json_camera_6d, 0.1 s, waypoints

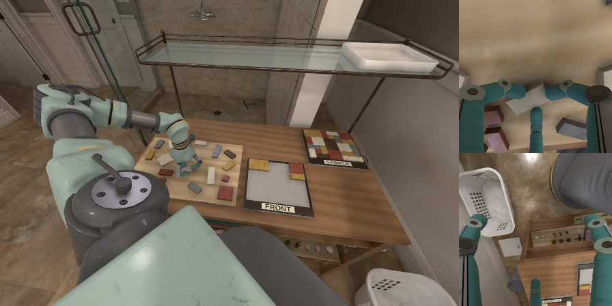R 432 299 248, 0 70 72, -68 -53 51, 142, tips 0 -82 147, 71 41 147, -71 41 147. L -185 74 766, 0 70 72, 98 -15 14, 31, tips 0 23 132, 21 -11 133, -21 -10 132. Base. Head 47 46. Camera 622, 0 -70 -72
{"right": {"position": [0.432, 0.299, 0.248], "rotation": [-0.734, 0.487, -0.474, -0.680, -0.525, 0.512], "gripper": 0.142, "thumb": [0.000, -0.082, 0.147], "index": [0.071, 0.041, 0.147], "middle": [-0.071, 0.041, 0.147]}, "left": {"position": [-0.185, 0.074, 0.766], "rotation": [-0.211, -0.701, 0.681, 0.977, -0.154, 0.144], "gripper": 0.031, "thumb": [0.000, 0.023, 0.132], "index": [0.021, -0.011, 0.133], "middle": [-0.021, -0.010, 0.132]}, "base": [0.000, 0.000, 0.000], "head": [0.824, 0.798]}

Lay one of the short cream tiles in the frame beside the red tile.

{"right": {"position": [0.432, 0.299, 0.248], "rotation": [-0.734, 0.487, -0.474, -0.679, -0.527, 0.511], "gripper": 0.142, "thumb": [0.000, -0.082, 0.147], "index": [0.071, 0.041, 0.147], "middle": [-0.071, 0.041, 0.147]}, "left": {"position": [-0.184, 0.064, 0.756], "rotation": [-0.204, -0.699, 0.685, 0.979, -0.148, 0.141], "gripper": 0.016, "thumb": [0.000, 0.021, 0.130], "index": [0.015, -0.009, 0.129], "middle": [-0.014, -0.009, 0.129]}, "base": [0.000, 0.000, 0.000], "head": [0.820, 0.798]}
